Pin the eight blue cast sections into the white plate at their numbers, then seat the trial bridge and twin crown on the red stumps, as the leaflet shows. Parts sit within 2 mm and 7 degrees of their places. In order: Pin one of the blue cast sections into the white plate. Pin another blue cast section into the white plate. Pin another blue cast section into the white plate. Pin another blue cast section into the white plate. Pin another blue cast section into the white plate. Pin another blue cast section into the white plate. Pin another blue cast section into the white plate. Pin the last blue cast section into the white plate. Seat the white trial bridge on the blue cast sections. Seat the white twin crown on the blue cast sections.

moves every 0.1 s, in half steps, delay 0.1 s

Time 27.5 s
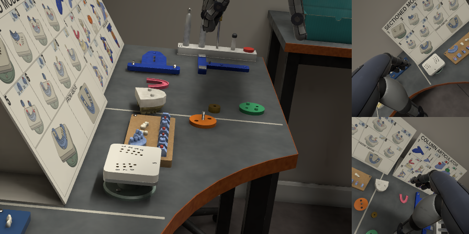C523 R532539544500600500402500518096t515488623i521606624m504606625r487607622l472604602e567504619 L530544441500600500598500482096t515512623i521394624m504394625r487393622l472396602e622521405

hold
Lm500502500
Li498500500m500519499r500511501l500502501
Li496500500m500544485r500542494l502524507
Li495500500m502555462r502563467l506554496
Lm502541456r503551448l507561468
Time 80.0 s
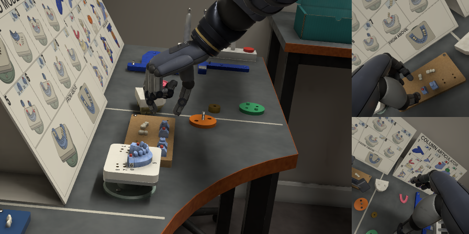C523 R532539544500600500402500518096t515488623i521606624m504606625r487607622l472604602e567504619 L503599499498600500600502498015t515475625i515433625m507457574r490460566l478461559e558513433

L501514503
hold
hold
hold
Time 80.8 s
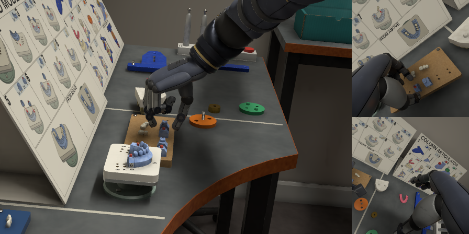C523 R532539544500600500402500518096t515488623i521606624m504606625r487607622l472604602e567504619 L504607499499600500600501496015t515475625i515433625m507457574r490460566l478461559e555516434

L500514500
L500508500
L500504500
hold
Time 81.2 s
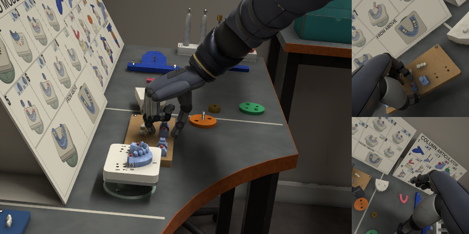C523 R532539544500600500402500518096t515488623i521606624m504606625r487607622l472604602e567504619 L503610499497600500600503496015t515475625i515433625m507457574r490460566l478461559e554519434

hold
Lt500494499i500503500
L502500501t500493499
Lt500494500i500504501
Lt500501500i500504500e498494508
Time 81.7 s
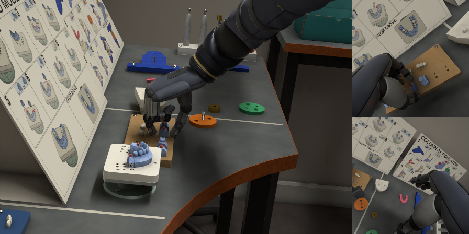C523 R532539544500600500402500518096t515488623i521606624m504606625r487607622l472604602e567504619 L504610499497600501600503496011t515472624i515434625m507457574r490460566l478461559e554519434

Lt500501500i500505500
L500502500i500506500
Li500505500
Li501506500
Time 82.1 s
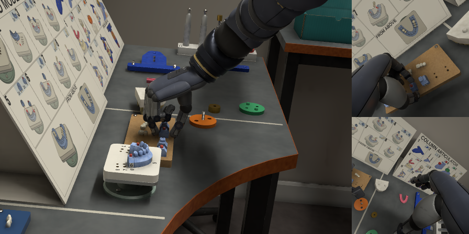C523 R532539544500600500402500518096t515488623i521606624m504606625r487607622l472604602e567504619 L504610499497600500600503496009t515472625i515439626m507457574r490460566l478461559e554518435

Lt501495499i501505498m500500499
Lt501491498i502508497m500500497r500500497l501499498
hold
Lt501492498i501508497m500500497r500500497l501499497
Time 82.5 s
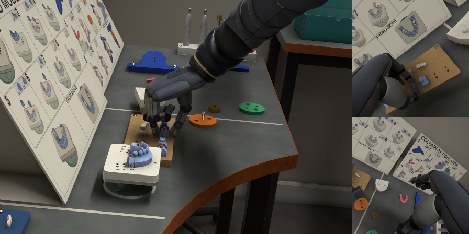C523 R532539544500600500402500518096t515488623i521606624m504606625r487607622l472604602e567504619 L504610499497600501600503496007t515471624i516441626m507457573r490460565l478461559e554518435

Lm500500497r500500497
Li501508498m500500497l500500498
L500502500m500500497r500500497l500500498
hold
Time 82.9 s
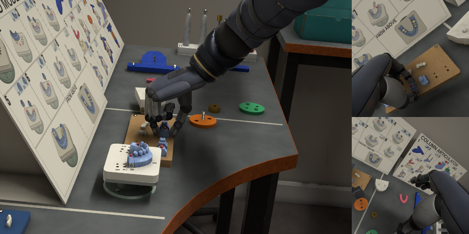C523 R532539544500600500402500518096t515488623i521606624m504606625r487607622l472604602e567504619 L504610499497600501600503496006t515470624i516441625m507456569r491460561l479460556e554518435

Lm500500497r500499498l500500498
hold
L500500500
L500496500m500499498r499499499l500499499
L500488500
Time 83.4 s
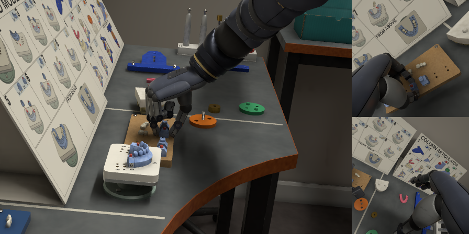C523 R532539544500600500402500518096t515488623i521606624m504606625r487607622l472604602e567504619 L504610499497600501600503496006t515470624i516441626m507456566r491459559l479460553e554518435

L500476500
L500466500
L500460500
L500460500
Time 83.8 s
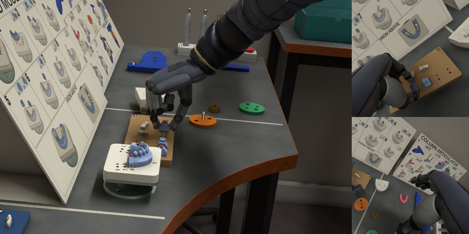C523 R532539544500600500402500518096t515488623i521606624m504606625r487607622l472604602e567504619 L503605499497600500600503496007t515470624i516441626m507455564r490459558l478459553e556515434

L500466500
L500480500
hold
hold
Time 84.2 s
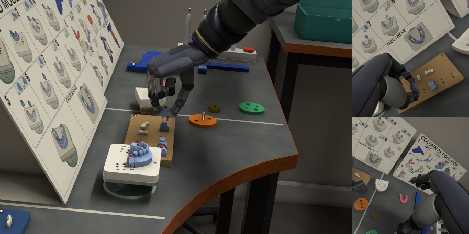C523 R532539544500600500402500518096t515488623i521606624m504606625r487607622l472604602e567504619 L503599499497600501600503496007t515470624i516441626m507455564r490459558l478459553e558512433

L499500502
L500496500
L498476493500510500500
L495456484500522500500
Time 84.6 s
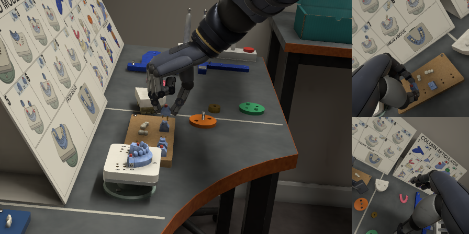C523 R532539544500600500402500518096t515488623i521606624m504606625r487607622l472604602e567504619 L503598499497600500600503496007t515470624i516441626m507455564r490459558l478459553e558512433

L487458460499536497500
L481474440499546497500
L479488435500548500500
L479496441500546500500
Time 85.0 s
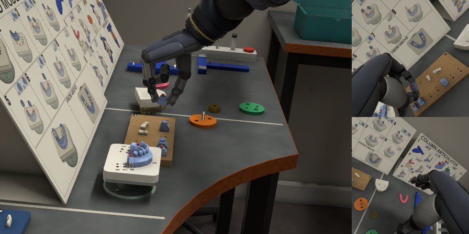C523 R532539544500600500402500518096t515488623i521606624m504606625r487607622l472604602e567504619 L501591492499600500596501473007t515470624i516441626m507455564r490459558l478459553e568511424

L479500445500544500500e527520473
L481500448500544500500e521534473
L481500448499546502500
L480500443500550500500
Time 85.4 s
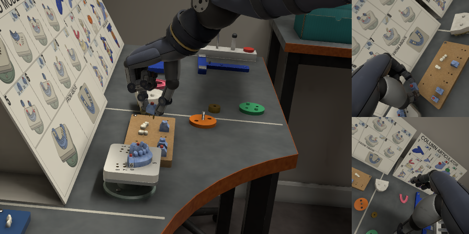C523 R532539544500600500402500518096t515488623i521606624m504606625r487607622l472604602e567504619 L497590480499600501583502444007t515470624i516441626m507455564r490459558l478459553e575516417

L479502439500552500500
L478500437500554500500
L479500435498554499500
L475498432499552502500
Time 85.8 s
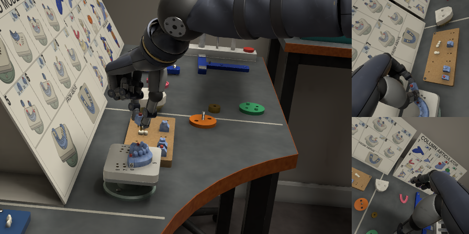C523 R532539544500600500402500518096t515488623i521606624m504606625r487607622l472604602e567504619 L492591467500600502557502418007t515470624i516441626m507455564r490459558l478459553e575527414

L477502432499548502500
L484512443500538500500
L492520460500528500500
L500524479
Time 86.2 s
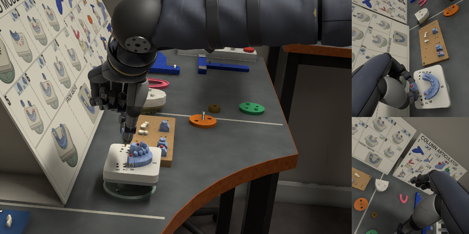C523 R532539544500600500402500518096t515488623i521606624m504606625r487607622l472604602e567504619 L488591453500600502526502403007t515470624i516441626m507455564r490459558l478459553e567530418

L506522495
L506518500
L504512501
L502506501
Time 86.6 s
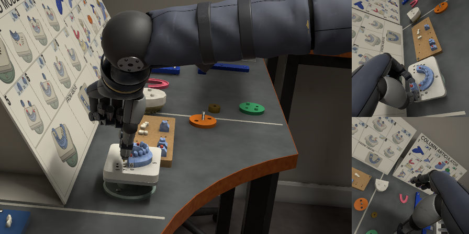C523 R532539544500600500402500518096t515488623i521606624m504606625r487607622l472604602e567504619 L488596450500600502520502402007t515470624i516441626m507455564r490459558l478459553e566532418

hold
L500500500
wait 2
L502500501500502500500
L502502501
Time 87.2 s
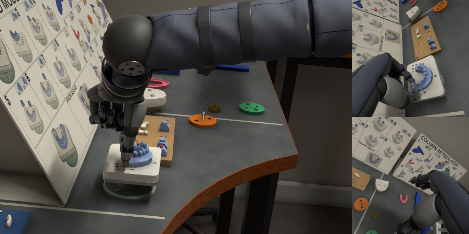C523 R532539544500600500402500518096t515488623i521606624m504606625r487607622l472604602e567504619 L488597450500600502520502402007t515470624i516441626m507455564r490459558l478459553e566532418

L501506503
L499506502
L500508500
L501508498
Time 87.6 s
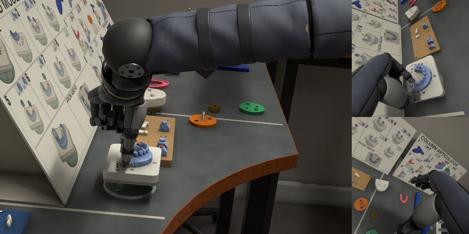C523 R532539544500600500402500518096t515488623i521606624m504606625r487607622l472604602e567504619 L489598451500600502519502402007t515470624i516441626m507455564r490459558l478459553e566532418

L502508501
L500508500
L500506500
L500504500
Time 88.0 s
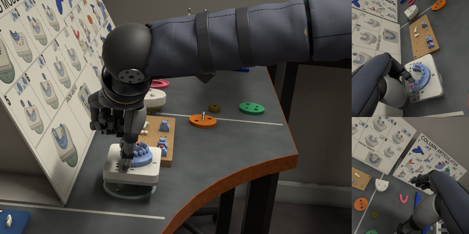C523 R532539544500600500402500518096t515488623i521606624m504606625r487607622l472604602e567504619 L489600450500600502519502402007t515470624i516441626m507455564r490459558l478459553e565533419

hold
Lt502493499r500499499
hold
hold
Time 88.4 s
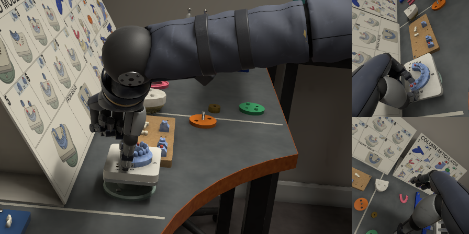C523 R532539544500600500402500518096t515488623i521606624m504606625r487607622l472604602e567504619 L489600450500600502519502402007t515470624i516441626m507455564r490458558l478459553e565533419

Lt501495499i500505499
Lt500499500i500501500
Lt500501500i500499500
Lt500503500i500498500
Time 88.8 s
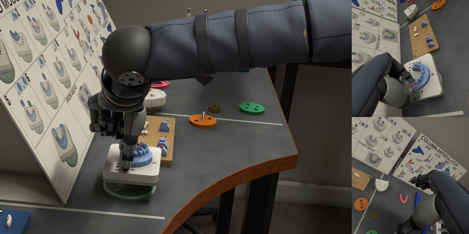C523 R532539544500600500402500518096t515488623i521606624m504606625r487607622l472604602e567504619 L489600450500600502519502402007t516470625i516440626m507455564r490458557l478459552e565533419

Lt500504499i500497499
Lt500506500i500493500m500500501r500501501l500500501
Li500493500m500499503r500500503l501502503
Li499495500m500499504r500500504l500501503
